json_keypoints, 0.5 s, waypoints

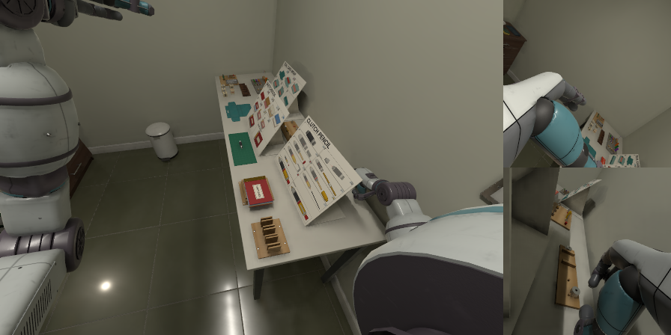R 435 -675 48, 24 -14 -96, 88 -38 28, 18, tips 24 31 134, 25 85 135, 9 54 92. L 716 18 692, 47 -83 -30, -86 -51 4, 119, tips 21 14 152, 30 -130 154, 6 -130 154. Base. Head -22 46. Camera 102 -30 749, 64 -26 -72, -38 -93 0
{"right": {"points": [406.6, -657.6, 163.2, 418.3, -667.4, 42.6, 452.3, -681.8, 53.2], "thumb": [24.0, 30.8, 133.7], "index": [25.3, 85.3, 135.2], "middle": [8.8, 53.9, 92.5]}, "left": {"points": [658.9, 117.7, 728.8, 655.9, -16.8, 695.3, 775.5, 53.7, 689.6], "thumb": [21.4, 13.5, 151.9], "index": [29.9, -129.6, 153.6], "middle": [5.8, -130.1, 154.5]}, "base": [0.0, 0.0, 0.000], "head": [-0.386, 0.803]}

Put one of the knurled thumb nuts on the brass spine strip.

{"right": {"points": [461.4, -671.9, 148.3, 452.7, -672.2, 27.0, 487.5, -688.2, 30.7], "thumb": [24.0, 30.2, 133.4], "index": [25.2, 85.2, 135.2], "middle": [8.8, 54.0, 92.6]}, "left": {"points": [659.9, 117.8, 727.7, 656.8, -16.7, 694.2, 776.4, 53.8, 688.4]}, "base": [-0.1, -0.2, 0.000], "head": [-0.388, 0.803]}
